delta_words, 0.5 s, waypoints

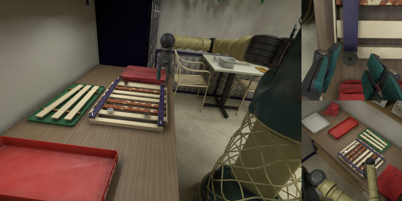R 111 374 977, 0 100 0, -93 0 36, 46. Base. Camera 457, 4 49 87, 100 -8 0

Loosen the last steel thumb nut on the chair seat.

R right 7 up 7 near 8 tipaway 0 B500500500
